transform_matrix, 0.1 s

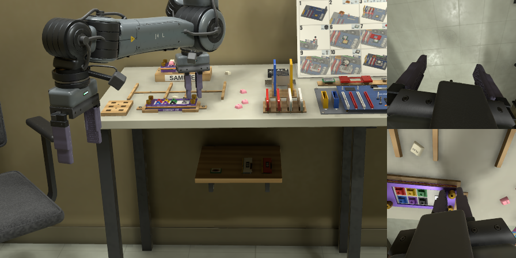R 235 -118 40, 1 0 -100, -85 -53 -1, 21. L 166 627 169, 0 0 -100, 0 -100 0, 94. Base. Camera -470 1595 616, 36 -87 -35, -93 -37 -5
right matrix: 0.532 -0.847 0.005 0.235 -0.847 -0.532 0.002 -0.118 0.001 -0.006 -1.000 0.040; gripper: 0.021
left matrix: 1.000 0.000 -0.001 0.166 0.000 -1.000 0.000 0.627 -0.001 0.000 -1.000 0.169; gripper: 0.094
base: 0.000 0.000 0.000

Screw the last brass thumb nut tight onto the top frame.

right matrix: 0.311 -0.950 0.006 0.235 -0.950 -0.311 0.001 -0.118 0.001 -0.006 -1.000 0.040; gripper: 0.007
